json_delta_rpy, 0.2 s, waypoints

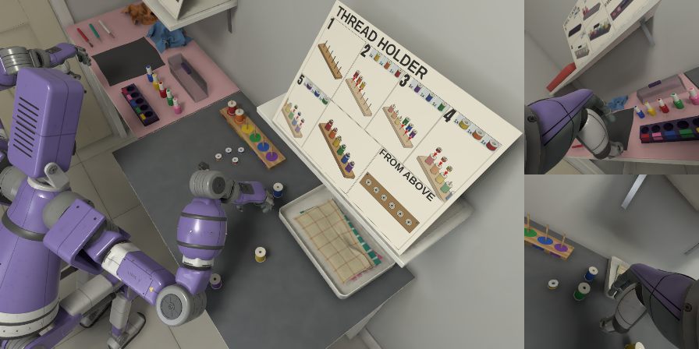R 446 -483 97, 3 -2 -100, 79 -61 4, 44, tips 15 17 124, 21 76 125, 4 76 126, -13 76 122. L 519 245 202, 34 3 -94, -94 -8 -34, 40, tips 15 -19 124, 21 -74 126, 4 -74 125, -13 -74 122. Base. Camera -9 -814 1081, 47 31 -83, 55 -84 0

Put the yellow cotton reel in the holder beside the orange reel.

{"right": {"position": {"x": -28.0, "y": -30.3, "z": -10.0}, "rotation": {"roll": -0.2, "pitch": 0.2, "yaw": -0.7}, "grip": 0.45, "thumb": {"thumb_x": 0.1, "thumb_y": 0.3, "thumb_z": 0.0}, "index": {"index_x": 0.9, "index_y": -0.7, "index_z": 0.0}, "middle": {"middle_x": 0.0, "middle_y": 0.1, "middle_z": 0.0}, "ring": {"ring_x": 0.0, "ring_y": 0.1, "ring_z": 0.0}}, "left": {"position": {"x": 0.0, "y": 0.8, "z": 0.7}, "grip": 0.41, "thumb": {"thumb_x": 0.1, "thumb_y": -0.5, "thumb_z": 0.0}, "index": {"index_x": 0.0, "index_y": 0.7, "index_z": 0.0}, "middle": {"middle_x": 0.1, "middle_y": 0.7, "middle_z": -0.1}, "ring": {"ring_x": 0.0, "ring_y": 0.3, "ring_z": 0.0}}, "base": {"forward": 0.1, "left": 0.5, "turn_left": 0.0}}
